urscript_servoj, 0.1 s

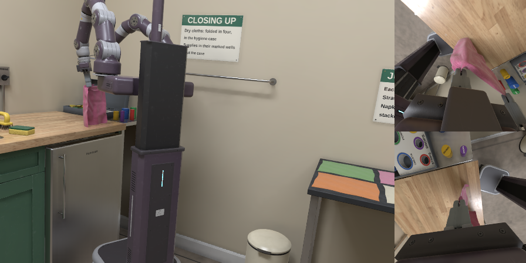R joints -26 43 8 80 0 49 -90, 493 27 1146, 1 1 -100, -90 -44 -1, 2. L joints 3 20 14 115 17 37 46, 379 165 1151, -10 -18 -98, 89 -46 -1, 2. Torso joints 905. Base. Camera -1436 775 1270, 78 -60 -18, -60 -80 9
servoj([-0.4612, 0.7432, 0.1339, 1.4029, 0.0069, 0.8467, -1.5695]) # right
rq_move(248) # right
servoj([0.0472, 0.3577, 0.2499, 2.0127, 0.2957, 0.6506, 0.8039]) # left
rq_move(249) # left
set_torso([0.905])
set_base([0.000, 0.000, 0.0000])

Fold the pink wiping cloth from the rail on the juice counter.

servoj([-0.4614, 0.8081, 0.1190, 1.3237, 0.0070, 0.8326, -1.5694]) # right
rq_move(255) # right
servoj([0.1041, 0.4431, 0.2354, 1.9140, 0.3237, 0.7040, 0.7741]) # left
rq_move(255) # left
set_base([0.000, 0.000, 0.0003])
